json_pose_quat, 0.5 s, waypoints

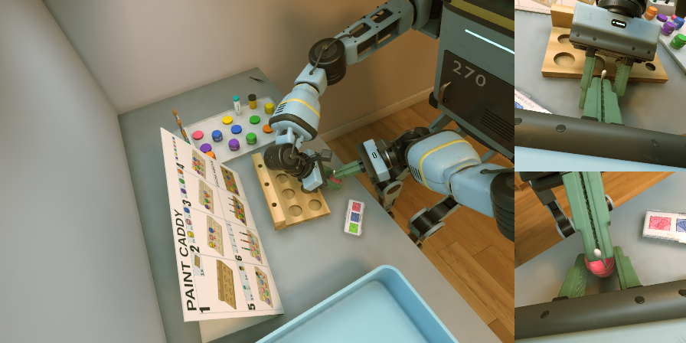R 469 -55 20, -71 27 -65, 36 93 -1, 35. L 469 -49 58, 84 -31 -44, -35 -94 0, 1. Base. Camera 818 270 683, -19 -56 -80, -90 43 -8
{"right": {"position": [0.469, -0.055, 0.020], "rotation": [0.412, -0.168, -0.892, -0.074], "gripper": 0.035}, "left": {"position": [0.469, -0.049, 0.058], "rotation": [0.092, 0.835, -0.152, 0.521], "gripper": 0.001}, "base": [0.000, 0.000, 0.000]}

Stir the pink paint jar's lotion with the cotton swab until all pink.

{"right": {"position": [0.468, -0.055, 0.020], "rotation": [0.412, -0.169, -0.892, -0.073], "gripper": 0.031}, "left": {"position": [0.462, -0.058, 0.058], "rotation": [0.093, 0.835, -0.152, 0.521], "gripper": 0.000}}
